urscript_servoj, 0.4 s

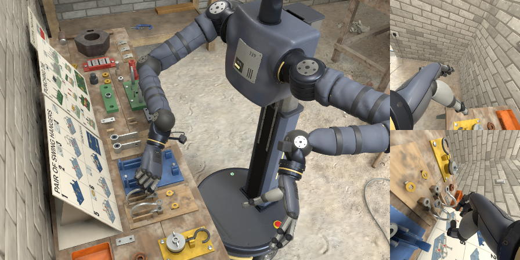R joints 64 9 -81 87 26 -54 -6, 603 111 92, 65 -15 -75, 21 98 -1, 16, tips 18 25 106, 17 68 108, 7 44 74, -10 41 66, -21 39 59. L joints 70 105 -76 136 35 -69 156, 448 483 247, 78 -13 -61, -4 -99 15, 96, tips 15 12 123, 21 -106 124, 4 -106 125, -13 -107 122, -28 -104 102. Torso joints 740. Base. Camera 864 797 1025, -41 -60 -69, -84 54 3
servoj([1.1190, 0.1649, -1.4069, 1.5185, 0.4592, -0.9374, -0.1062]) # right
rq_move(214) # right
set_thumb([0.018, 0.025, 0.106]) # right
set_index([0.017, 0.068, 0.108]) # right
set_middle([0.007, 0.044, 0.074]) # right
set_ring([-0.010, 0.041, 0.066]) # right
set_little([-0.021, 0.039, 0.059]) # right
servoj([1.2194, 1.8320, -1.3204, 2.3760, 0.6110, -1.1958, 2.7267]) # left
rq_move(0) # left
set_thumb([0.015, 0.012, 0.123]) # left
set_index([0.021, -0.106, 0.124]) # left
set_middle([0.004, -0.106, 0.125]) # left
set_ring([-0.013, -0.107, 0.122]) # left
set_little([-0.028, -0.104, 0.102]) # left
set_torso([0.740])
set_base([0.000, 0.000, 0.0000])

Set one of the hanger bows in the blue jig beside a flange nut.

servoj([1.1273, 0.1535, -1.4265, 1.5108, 0.4090, -0.9359, -0.0648]) # right
rq_move(213) # right
set_thumb([0.018, 0.026, 0.107]) # right
set_index([0.017, 0.067, 0.108]) # right
set_ring([-0.010, 0.040, 0.066]) # right
servoj([1.2210, 1.8327, -1.3174, 2.3757, 0.6155, -1.1967, 2.7233]) # left
set_torso([0.738])
set_base([0.000, 0.000, 0.0004])
